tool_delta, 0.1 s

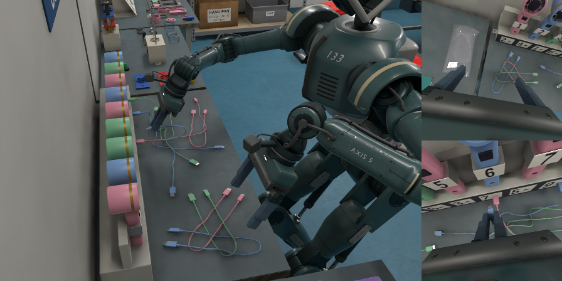R -179 691 1078, -50 86 -13, -24 1 97, 11. L 65 571 607, -51 85 -10, -21 -1 98, 110. Base. Camera 791, 0 57 82, 100 1 0

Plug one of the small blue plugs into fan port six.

R505513505498501502489 L500500500 B500500500
